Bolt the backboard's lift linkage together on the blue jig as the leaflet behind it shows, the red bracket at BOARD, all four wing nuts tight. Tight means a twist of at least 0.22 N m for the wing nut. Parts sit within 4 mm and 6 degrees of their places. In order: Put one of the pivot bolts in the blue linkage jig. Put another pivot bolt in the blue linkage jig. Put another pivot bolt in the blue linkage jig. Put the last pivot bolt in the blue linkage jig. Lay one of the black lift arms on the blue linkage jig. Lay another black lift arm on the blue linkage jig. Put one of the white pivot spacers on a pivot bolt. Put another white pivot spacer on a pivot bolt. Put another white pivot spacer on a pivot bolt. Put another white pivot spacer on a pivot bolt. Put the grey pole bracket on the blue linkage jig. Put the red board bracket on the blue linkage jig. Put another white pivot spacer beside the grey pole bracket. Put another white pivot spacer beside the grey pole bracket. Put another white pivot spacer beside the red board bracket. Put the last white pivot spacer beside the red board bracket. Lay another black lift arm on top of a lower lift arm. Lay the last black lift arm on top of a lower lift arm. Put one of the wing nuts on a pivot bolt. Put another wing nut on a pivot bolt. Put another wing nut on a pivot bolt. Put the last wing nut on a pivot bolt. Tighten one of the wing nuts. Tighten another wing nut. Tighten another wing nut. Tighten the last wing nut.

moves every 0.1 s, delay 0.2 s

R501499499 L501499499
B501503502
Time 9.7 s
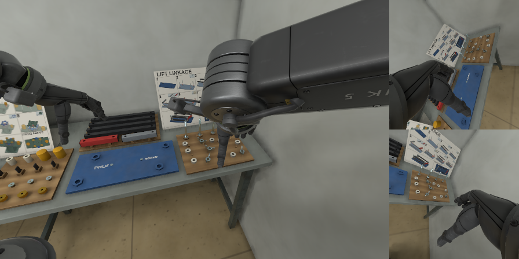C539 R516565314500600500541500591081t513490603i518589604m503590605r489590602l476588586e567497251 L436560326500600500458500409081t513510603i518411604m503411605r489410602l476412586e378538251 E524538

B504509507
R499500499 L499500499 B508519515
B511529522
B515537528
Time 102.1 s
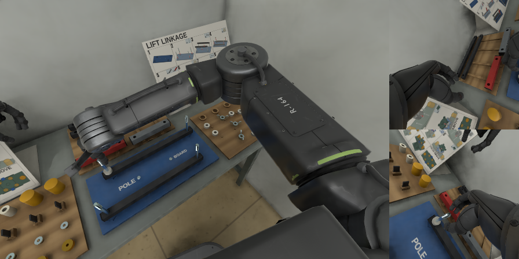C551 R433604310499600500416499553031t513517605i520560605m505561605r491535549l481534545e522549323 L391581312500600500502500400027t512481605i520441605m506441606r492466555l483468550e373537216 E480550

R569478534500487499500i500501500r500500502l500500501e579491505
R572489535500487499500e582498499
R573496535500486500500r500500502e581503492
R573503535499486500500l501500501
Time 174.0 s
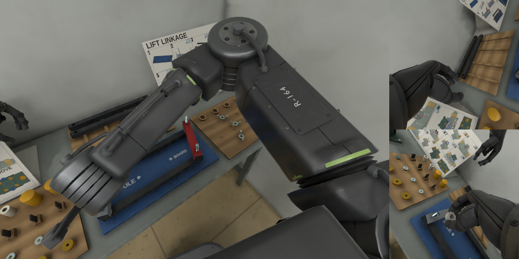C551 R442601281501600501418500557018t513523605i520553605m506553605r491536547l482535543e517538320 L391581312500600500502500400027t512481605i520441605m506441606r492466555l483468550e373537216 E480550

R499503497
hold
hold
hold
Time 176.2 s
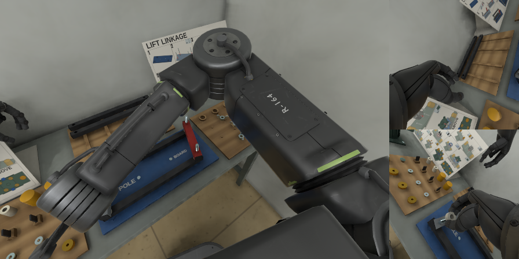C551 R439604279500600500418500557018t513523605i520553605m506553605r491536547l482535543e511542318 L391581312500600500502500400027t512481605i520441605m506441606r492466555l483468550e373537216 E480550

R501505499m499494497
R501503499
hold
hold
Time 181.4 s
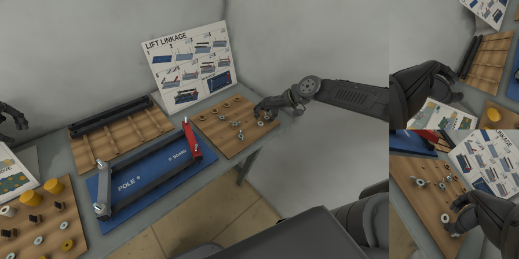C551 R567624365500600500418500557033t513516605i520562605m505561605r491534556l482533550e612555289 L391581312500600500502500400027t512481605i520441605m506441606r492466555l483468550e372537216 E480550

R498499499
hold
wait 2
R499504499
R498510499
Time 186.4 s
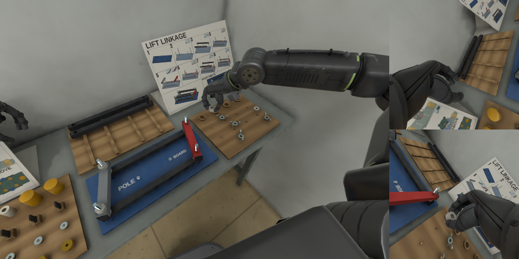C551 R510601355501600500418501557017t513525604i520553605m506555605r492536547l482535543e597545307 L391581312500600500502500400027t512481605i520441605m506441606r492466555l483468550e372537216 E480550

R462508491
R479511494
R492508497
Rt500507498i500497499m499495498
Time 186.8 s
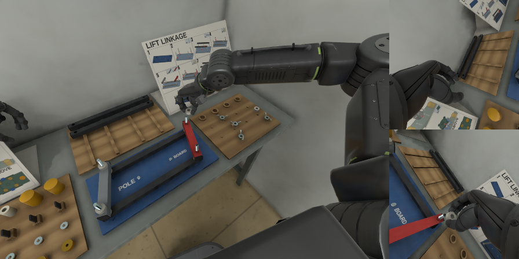C551 R493601352501600499418501557017t513525604i520553605m506555605r492536547l482535543e583542317 L391581312500600500502500400027t512481605i520441605m506441606r492466555l483468550e373537215 E480550

hold
Rl500499501
Rr500500501
hold
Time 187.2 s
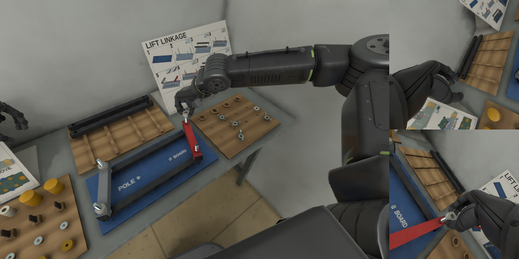C551 R491603352500600500418500557017t513524604i520553605m505555605r492536547l482535543e581543318 L391581312500600500502500400027t512481605i520441605m506441606r492466555l483468550e372537215 E480550

hold
hold
Rt500509498i499496499
Rr500500499
hold
Rl501501499
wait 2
Rt501510498r499501499
Rm500495498
R501499499
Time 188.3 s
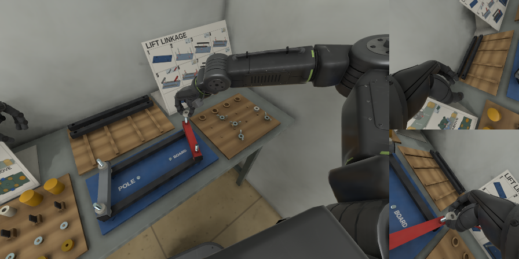C551 R491603352500600500418500557017t512524605i520553605m504555605r492536547l482535543e581543318 L391581312500600500502500400027t512481605i520441605m506441606r492466555l483468550e372537215 E480550

Rt500510497i499495498m500494498
hold
hold
R500502499
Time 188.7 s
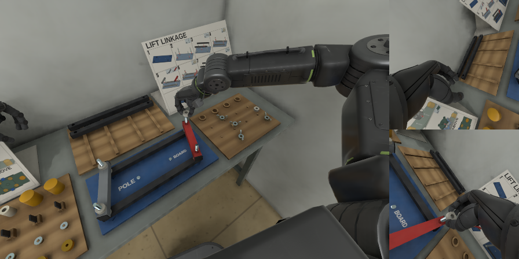C551 R491603352500600500418500557017t513525605i520553605m504554605r491536547l482535543e581543318 L391581312500600500502500400027t512481605i520441605m506441606r492466555l483468550e372537215 E480550

R500505498
R500506498
R500507498
R500506499
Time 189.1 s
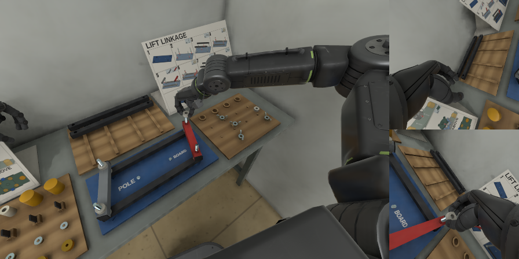C551 R491604352500600500418500557017t512524605i520553605m504554605r491536547l482535543e581544318 L391581312500600500502500400027t512481605i520441605m506441606r492466555l483468550e372537215 E480550

R501506499
hold
hold
hold
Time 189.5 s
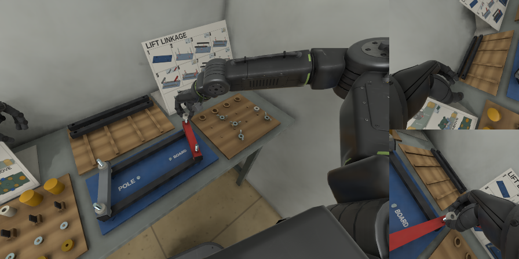C551 R491606351500600500418500557017t512524605i520553605m504554605r491536547l482535543e581545318 L391581312500600500502500400027t512481605i520441605m506441606r492466555l483468550e372537215 E480550

hold
R500511499
R500521499e496507503
R501525499e496509503
R501521499e495508503
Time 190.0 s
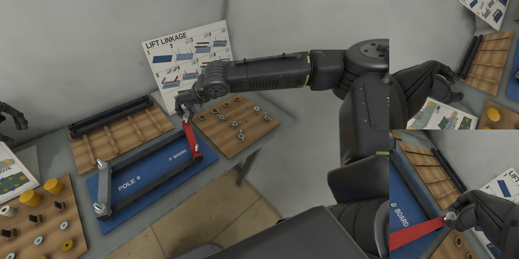C551 R491608351500600500418500557017t512524605i520553605m504554605r491536547l482535543e581545319 L391581312500600500502500400027t512481605i520441605m506441606r492466555l483468550e372537216 E480550

R501512499
hold
hold
hold
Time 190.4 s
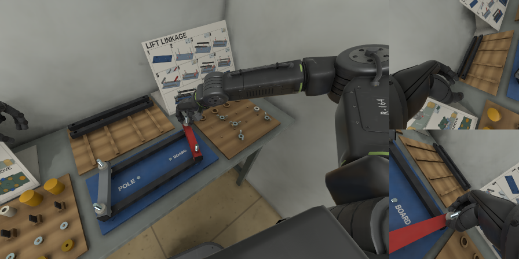C551 R491615351500600500418501557017t512524605i520553605m504554605r491536547l482535543e580548319 L391581312500600500502500400027t512481605i520441605m506441606r492466555l483468550e372537215 E480550

Rt500508498i499497499m501496498
R501498499t500503500i500499500m500499500
Rt500499500i500501500m500501500
R501494499t500499500i500501500
R500478500t500498500i500502500m500502500
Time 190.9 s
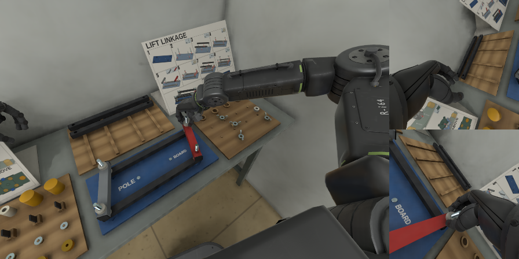C551 R491615351500600500418500557017t512524605i520553605m505555605r491536547l482535543e580548319 L391581312500600500502500400027t512481605i520441605m506441606r492466555l483468550e372537215 E480550

R503460501t500498500i500502500m500502500
R516451507500501500500t500494500i500506500m500506500r500499501l500499501
R532453514500503500500i500506500m500505500l500500502
R551469522500503500500r500498505l500499503e534493478
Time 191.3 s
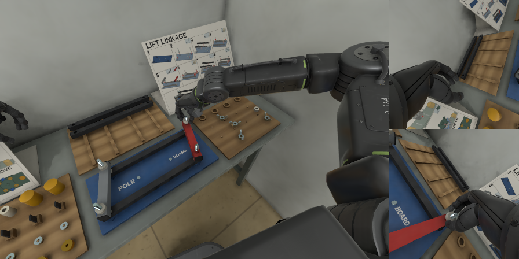C551 R491611351500600500418500557021t512522605i520555605m504557605r491536547l482535543e581546319 L391581312500600500502500400027t512481605i520441605m506441606r492466555l483468550e372537215 E480550

R563486528500504500500m501501500r500499503l501497504e536502476
R571501532500504500500r500499506l501498504e535508475
R572509533500504500500l500500503
R573514533500504500500r500500504l500500502
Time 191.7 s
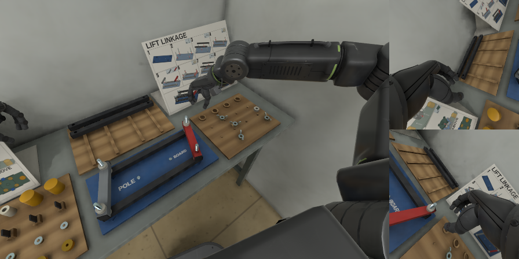C551 R506597358500600500420500560032t512517605i520561605m505562606r491534550l482534546e591543312 L391581312500600500502500400027t512481605i520441605m506441606r492466555l483468550e372537216 E480550

R572517533500505500500
R571521532500505499500
R570523532501505499500l501500501
R569527531501504499500e504509496
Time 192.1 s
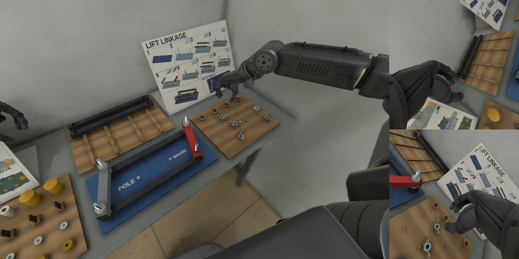C551 R530601370499600499423500564032t512517605i520561605m505562606r491534555l482533549e601548304 L391581312500600500502500400027t512481605i520441605m506441606r492466555l483468550e372537215 E480550

R568530530501504499500
R562533528501504499500
R553536524501504499500
R536534516500503499500
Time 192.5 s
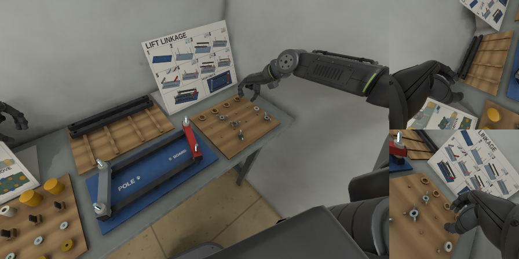C551 R553610381499600499426500567032t512517605i520561605m505562606r491534555l482533550e604551301 L391581312500600500502500400027t512481605i520441605m506441606r492466555l483468550e372537215 E480550

R521529509
R508519503501501499500
R503509501501501500500
hold
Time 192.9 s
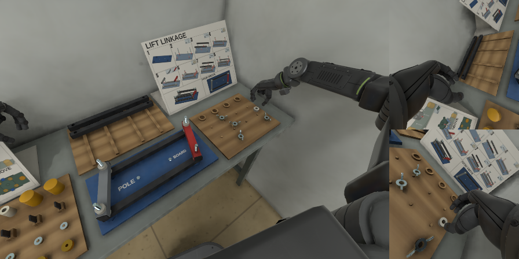C551 R567621387500600499428500570032t512517605i520561605m505562606r491534555l482533550e601556304 L391581312500600500502500400027t512481605i520441605m506441606r492466555l483468550e372537215 E480550

hold
hold
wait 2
R499499498
hold
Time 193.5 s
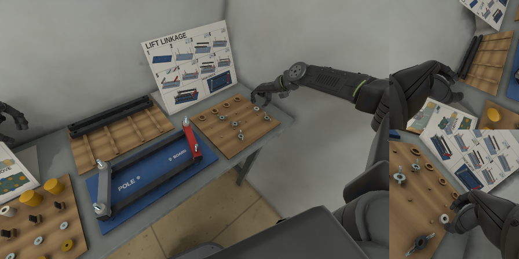C551 R568624388500600500429500571032t512517605i520561605m505562606r491534555l482533550e601557304 L391581312500600500502500400027t512481605i520441605m506441606r492466555l483468550e372537215 E480550

R499499499
hold
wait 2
R499504499
R499510499
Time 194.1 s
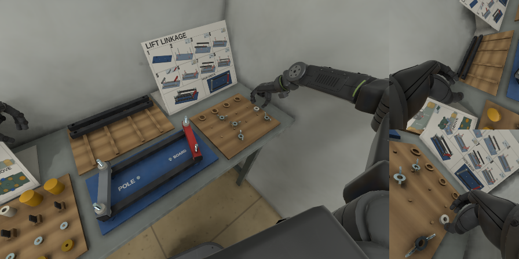C551 R568624388500600500429500571032t512517605i520561605m505562606r491534555l482533550e601557304 L391581312500600500502500400027t512481605i520441605m506441606r492466555l483468550e372537215 E480550

R499514500
R499514500
R499512499
R500509499
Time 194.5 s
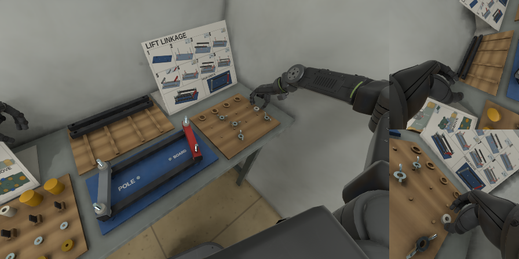C551 R568627388500600500429500571032t512517605i520561605m505562606r491534555l482533550e600558305 L391581312500600500502500400027t512481605i520441605m506441606r492466555l483468550e372537215 E480550

R500506499
hold
hold
hold
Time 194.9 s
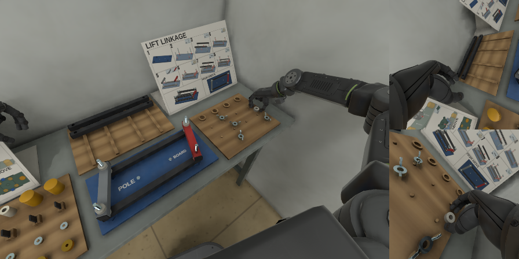C551 R568631388500600500429500570032t512517605i520561605m505562606r491534555l482533550e599560306 L391581312500600500502500400027t512481605i520441605m506441606r492466555l483468550e372537215 E480550

Rt500504500i500498501m500497500
R500500499t500506500i500496501m500494500
Ri500495500
Rt500506500i500493500m500494500
Rt500505500i500493500m500494500
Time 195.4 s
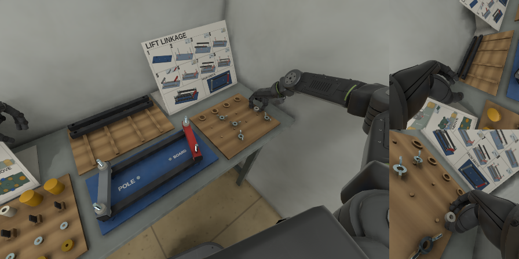C551 R568631388500600500429500571025t512521605i520559606m505558606r491534555l482533550e599560306 L391581312500600500502500400027t512481605i520441605m506441606r492466555l483468550e372537215 E480550

Rt500505500i500494500m500494500
Rt501503499i499497499m500499499
Rt501508497i499496498m500498498r500500499l500500499
Rt501513496i499495498m500496497r500500497l500500498
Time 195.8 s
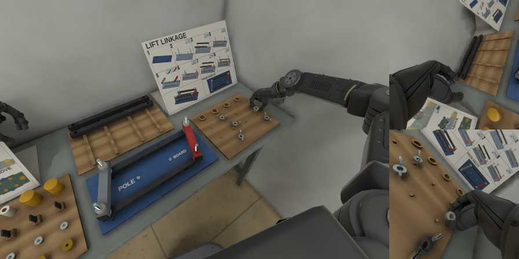C551 R568631388500600500429500571018t512523605i521553606m505553606r491534555l482533550e599560306 L391581312500600500502500400027t512481605i520441605m506441606r492466555l483468550e372537216 E480550

hold
Ri499494498l501500498
Rr500500498l501500498
R498489497500499500500r500500498
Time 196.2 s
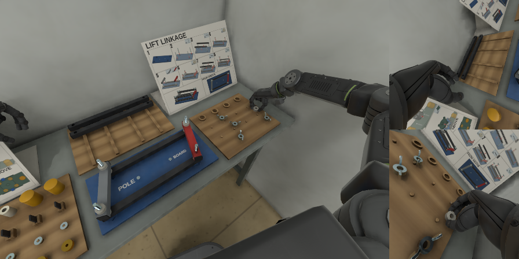C551 R568631388500600500429500571017t512524604i520554606m506554605r491534553l482533548e599560306 L391581312500600500502500400027t512481605i520441605m506441606r492466555l483468550e372537215 E480550

R494472493500497500500
R484458483500495500500t502511497r500500498l500500498e514479489
R471452470500492500500
R459455458500490500500
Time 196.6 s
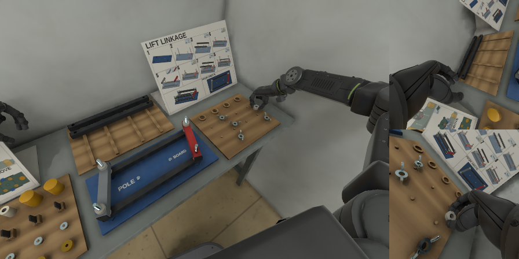C551 R567627387500600500428500569017t512524604i520553605m506554605r492534551l483533546e600559305 L391581312500600500502500400027t512481605i520441605m506441606r492466555l483468550e372537215 E480550

R451462451500488500500r500501498l500501498
R447468447500488500500
R445473445499488500500
R444476444499488500500
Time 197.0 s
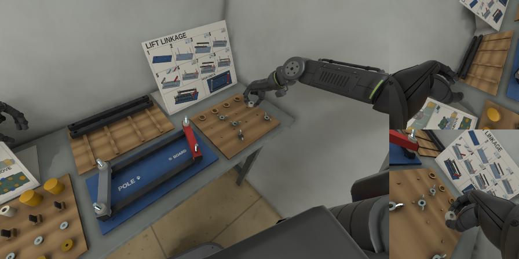C551 R553612374500600501420500560017t513524604i520554605m506553605r492534549l482533544e606553298 L391581312500600500502500400027t512481605i520441605m506441606r492466555l483468550e372537216 E480550

R444479443499488500500r500501499l500501499
R443482443499488501500
R443485442499488501500e492491509
R443487442499487501500
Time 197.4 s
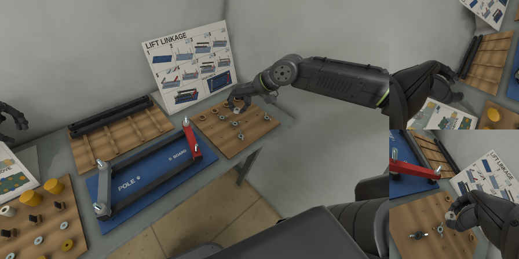C551 R534604356501600501413500549017t513524604i520554605m506553605r492535548l482534543e609551295 L391581312500600500502500400027t512481605i520441605m506441606r492466555l483468550e372537216 E480550

R443489442499487501500
R444493443499488500500
R447496446499489500500
R456502455499491501500
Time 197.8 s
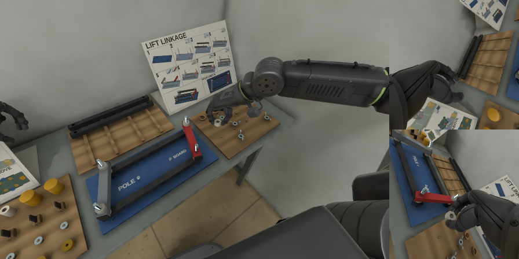C551 R515600337500600501407500536017t513524604i520554605m506553605r492536547l482535542e606549299 L391581312500600500502500400027t512481605i520441605m506441606r492466555l483468550e372537216 E480550

R470509468499493501500
R483512481
hold
R498503496500499501500
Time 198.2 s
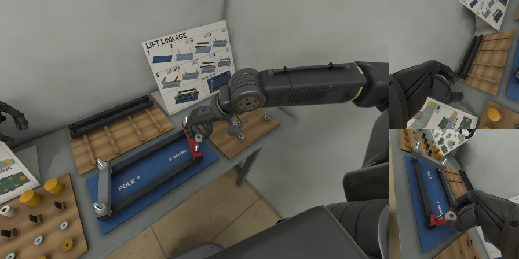C551 R501601323501600500404501527017t513524604i520554605m506553605r492536547l482535542e598547307 L391581312500600500502500400027t512481605i520441605m506441606r492466555l483468550e372537216 E480550

hold
hold
hold
hold
hold
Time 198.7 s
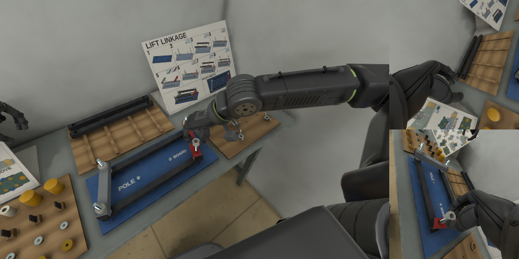C551 R500603322500600500403500526017t513524604i520554605m506553605r492536547l482535542e596547309 L391581312500600500502500400027t512481605i520441605m506441606r492466555l483468550e372537216 E480550

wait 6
R501500500
hold
hold
R501500499
hold
hold
R502502499
R502505499
R502507499
R502507499
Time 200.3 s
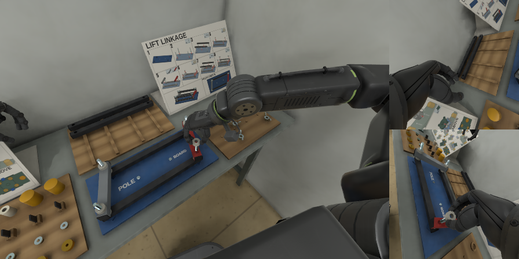C551 R500603322500600500403500526017t513524604i520554605m506553605r492536547l482535542e596547309 L391581312500600500502500400027t512481605i520441605m506441606r492466555l483468550e372537216 E480550

R501507499
R501506499
hold
hold
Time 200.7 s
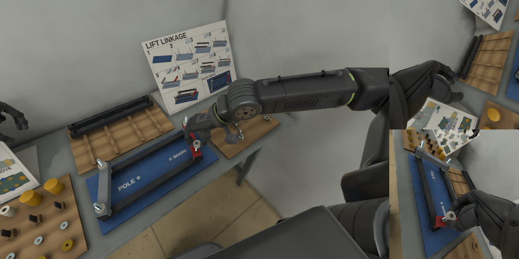C551 R501606322500600500403500526017t513524604i520554605m506553605r492536547l482535542e596549308 L391581312500600500502500400027t512481605i520441605m506441606r492466555l483468550e372537216 E480550

Rt500511497m499497499r500501499
hold
hold
R500511499e496500503
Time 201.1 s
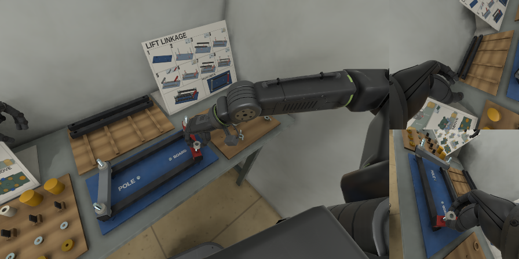C551 R501607322500600500403500526017t512524604i520554605m506554605r492536547l482535542e596549309 L391581312500600500502500400027t512481605i520441605m506441606r492466555l483468550e372537216 E480550

R500521499
R501525499
R501520499
R501512499
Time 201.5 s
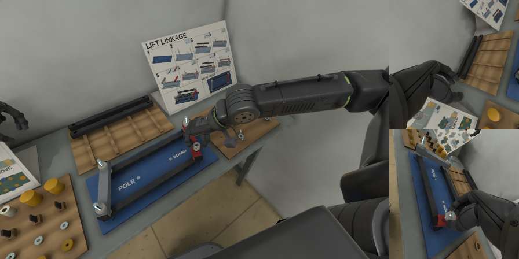C551 R500609322500600500403500526017t511525604i520554605m505554605r492537547l482535542e596549309 L391581312500600500502500400027t512481605i520441605m506441606r492466555l483468550e372537216 E480550

hold
hold
hold
hold
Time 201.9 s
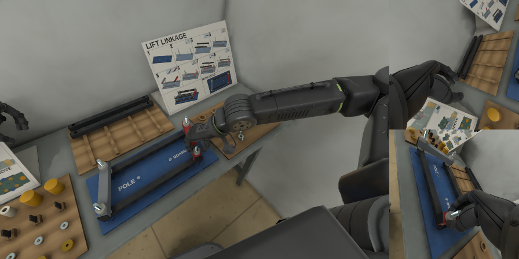C551 R501615322500600500403500526017t511525604i520554605m505554605r492537547l482535542e595552310 L391581312500600500502500400027t512481605i520441605m506441606r492466555l483468550e372537216 E480550

Rt501506499i499497499m500498500 L507493513501497500500
R500498499t500499500i500499500m500499500 L514489529501493501500
Ri500501500m500501500 L522496549502489501500
R501494500t500498500i500502500m500502500 L527508563503485501500
R501478500t500499500i500503500m500503500 L531521570504484501500e527484577
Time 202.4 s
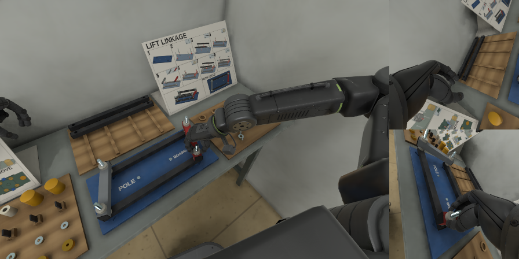C551 R501615322500600500403500526018t511524604i520554605m505554605r492537547l482535542e595552310 L393580316500600501505501400027t512481605i520441605m506441606r492466555l483468550e373535220 E480550

R503461502t500498500i500503500m500503500 L532529571505483502500e534492579
R513452512500501500500t501495500i500506500m500505500r500499503l500499502 L532535569506483502500e539502578
R526455524t501495500m500505500l500498504 L531540567506483502500
R540468539500502500500r500498506l500499503 L530546563506483502500
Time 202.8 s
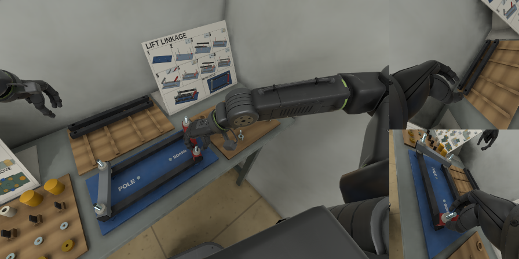C551 R501609322500600500403500526023t511522604i520557606m505557605r492537547l482535542e596549309 L402585338499600503523503403027t512481605i520441605m506441606r492466555l483468550e381528244 E480550

R549482549500503500500t501498500r500500503l501499505 L528552559506483502500
R554494555500504500500r499501503 L523557549506483502500
R556501557500504499500r500500502 L517559538505484502500e545544544
R556505557500504499500 L511552523505488502500e535538531
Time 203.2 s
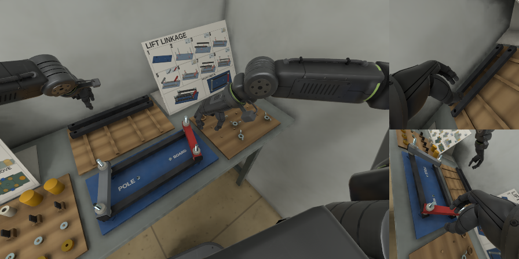C551 R512597333500600500404500528032t512517604i520562605m505562605r492535552l482533546e604547301 L411599360496600507541508409027t512481605i520441605m506441606r492466555l483468550e396535268 E480550

R555509556l500500501 L505540511504492501500e523529519
R552513552501503499500r500499501 L501524503
R546516546501503499500
R534519534501503499500
